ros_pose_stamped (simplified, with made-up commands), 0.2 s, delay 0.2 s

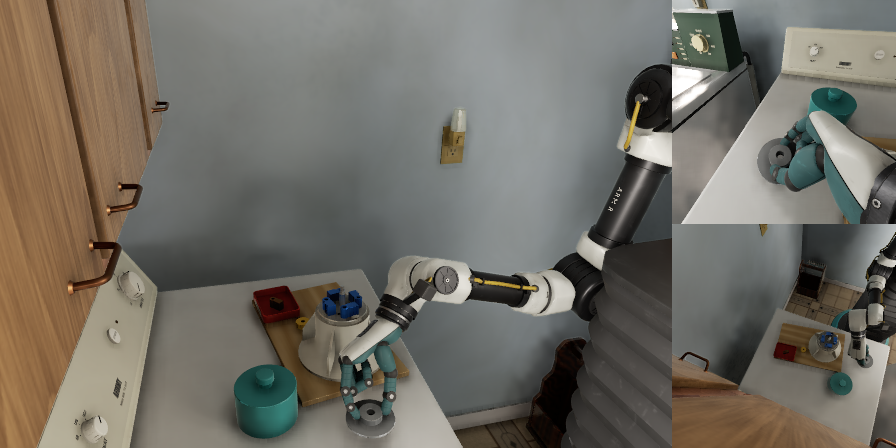R 489 -142 54, 4 58 -81, 100 -7 0, 18, tips 16 24 124, 15 71 125, 6 44 63, -10 42 56, -22 41 52. Base. Camera 693 428 634, -23 -88 -40, -97 26 0
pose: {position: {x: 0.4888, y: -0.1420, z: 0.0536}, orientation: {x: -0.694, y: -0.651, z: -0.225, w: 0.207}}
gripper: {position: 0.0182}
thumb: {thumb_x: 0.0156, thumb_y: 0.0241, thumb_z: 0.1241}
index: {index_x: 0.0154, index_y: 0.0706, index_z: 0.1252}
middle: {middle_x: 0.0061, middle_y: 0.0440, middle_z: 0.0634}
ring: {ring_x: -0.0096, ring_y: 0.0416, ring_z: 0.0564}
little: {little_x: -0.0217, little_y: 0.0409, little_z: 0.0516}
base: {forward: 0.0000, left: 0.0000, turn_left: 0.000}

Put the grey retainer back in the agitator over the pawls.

pose: {position: {x: 0.4852, y: -0.1964, z: 0.1172}, orientation: {x: -0.778, y: -0.548, z: -0.253, w: 0.175}}
gripper: {position: 0.0037}
thumb: {thumb_x: 0.0168, thumb_y: 0.0324, thumb_z: 0.1221}
index: {index_x: 0.0159, index_y: 0.0616, index_z: 0.1232}
middle: {middle_x: 0.0061, middle_y: 0.0440, middle_z: 0.0644}
ring: {ring_x: -0.0107, ring_y: 0.0431, ring_z: 0.0572}
little: {little_x: -0.0210, little_y: 0.0402, little_z: 0.0522}
